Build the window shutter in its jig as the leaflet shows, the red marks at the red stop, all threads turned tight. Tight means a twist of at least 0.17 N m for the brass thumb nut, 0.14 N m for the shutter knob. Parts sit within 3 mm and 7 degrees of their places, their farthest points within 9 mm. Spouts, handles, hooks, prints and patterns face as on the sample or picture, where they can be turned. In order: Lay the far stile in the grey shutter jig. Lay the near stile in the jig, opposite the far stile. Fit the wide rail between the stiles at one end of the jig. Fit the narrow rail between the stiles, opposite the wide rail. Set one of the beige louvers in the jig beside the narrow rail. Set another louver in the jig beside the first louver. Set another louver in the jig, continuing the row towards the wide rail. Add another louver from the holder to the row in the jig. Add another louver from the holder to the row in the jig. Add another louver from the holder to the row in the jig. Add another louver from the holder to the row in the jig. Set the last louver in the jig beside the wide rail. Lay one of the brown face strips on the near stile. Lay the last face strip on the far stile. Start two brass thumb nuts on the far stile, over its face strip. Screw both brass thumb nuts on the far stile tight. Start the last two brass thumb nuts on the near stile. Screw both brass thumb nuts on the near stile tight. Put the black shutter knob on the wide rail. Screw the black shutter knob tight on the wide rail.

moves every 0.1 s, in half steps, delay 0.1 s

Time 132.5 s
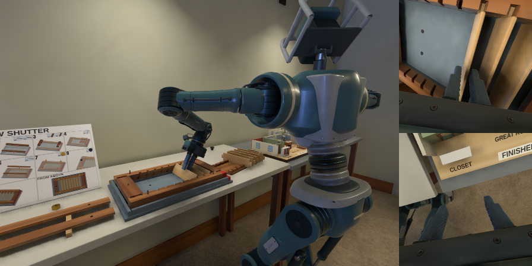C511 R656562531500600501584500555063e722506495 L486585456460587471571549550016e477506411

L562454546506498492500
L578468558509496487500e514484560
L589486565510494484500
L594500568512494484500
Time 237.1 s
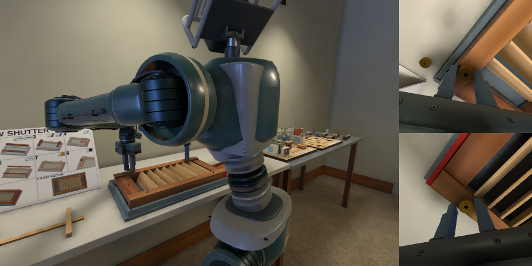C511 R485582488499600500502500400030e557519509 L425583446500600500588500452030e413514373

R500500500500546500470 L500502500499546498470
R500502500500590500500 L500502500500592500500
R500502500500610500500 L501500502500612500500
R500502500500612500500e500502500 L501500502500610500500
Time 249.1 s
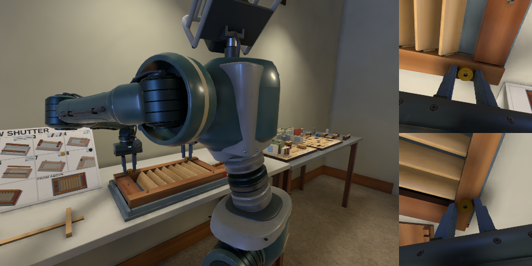C511 R484582488499600500405499532030e557522509 L425584446500600500422500437030e413513373

R500500500499390498500 L500500500500390500500
R500500500500390500500 L500500500500390500500
R500500500500390500500 L500500500500388500500e499498498
R500500500500388500500 L500500500500388500500
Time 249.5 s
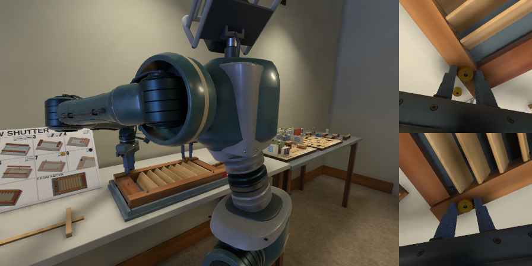C511 R484582488499600500411499454030e557521509 L425584446500600500492500400030e413514373

R498500501499388498500e495486504 L500500500500388500500
R500498500499388498500 L500500500500390500500
R500498500500396500500 L500500500500396500500
R500500500500434500500 L500500500500434500500
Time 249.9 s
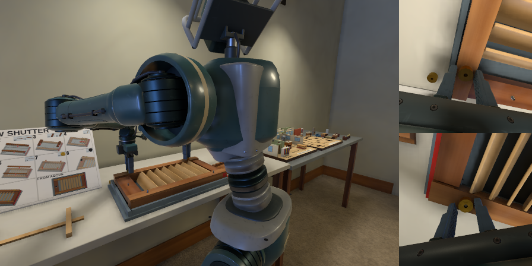C511 R484582488500600500482500402030e557518509 L425584446500600500574500432030e413514373

L500500500500474500500
R500500500
hold
R500500500500508500470 L500500500500508500470
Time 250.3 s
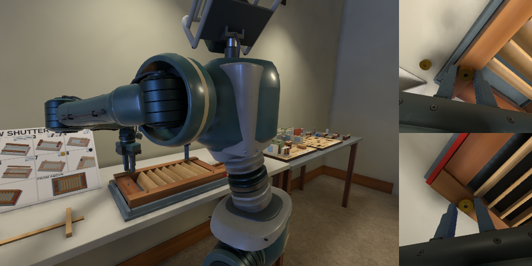C511 R484582488499600500502500400030e556518509 L425584446500600500586500449030e413514373

R500500500500544500500 L500500500500544500500
R500500500500586500500 L500500500500582500500
R501500502500608500500 L500500500500604500500
R501500502501610502500 L500500500500606500500
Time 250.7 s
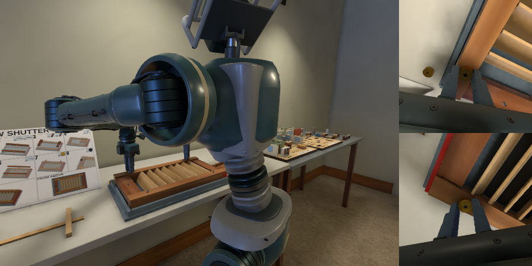C511 R484582488500600500471500404023e557519509 L425584446500600500566500425023e413514373

R501500502501610502500 L498500501500608500500
R501500502500610500500 L498500501500608500500
R501500502500610500500e500502500 L498500501500606500500e501490504
R500500500500612500500 L498500501501608502500
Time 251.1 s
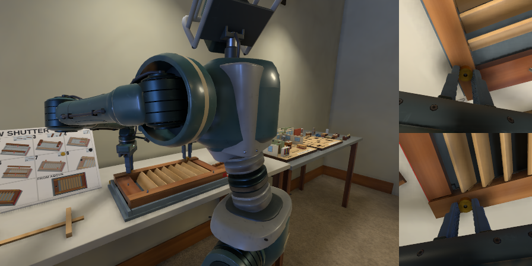C511 R484582488499600500407499463022e557521509 L425584446501600500486500401022e413513373

R500500500500612500500 L498500501501608502500
R500500500500610500500 L498500501501606502500
R500500500500612500500 L499500502500608500500
R498500501500610500500 L499500502500608500500
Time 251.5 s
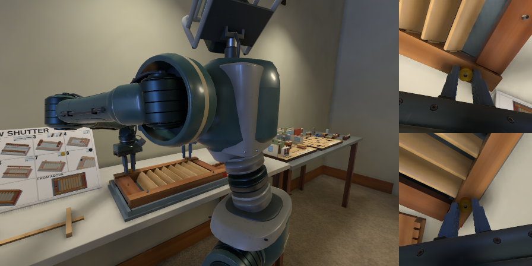C511 R485582488499600500405500532022e557522509 L425584446501600500426500432022e413512373

R498500501500610500500 L499500502501608502500
R498500501502612501500 L501500502501608502500
R498500501502612501500 L501500502501608502500
R499500502500610500500e500500500 L501500502500608500500
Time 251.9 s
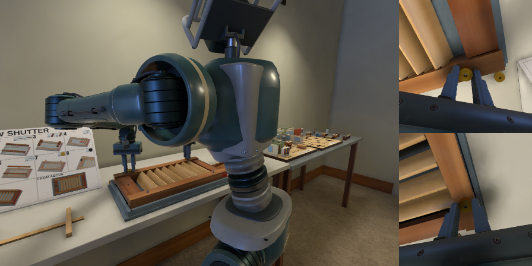C511 R485582488499600500458500591022e558524508 L425584446501600499400501504022e413512373

R499500502500610500500 L501500502500608500500
R499500502502612499500 L501500502502608499500
R499500502502612501500 L501500502502608499500
R499500502502612501500 L501500502500610500500
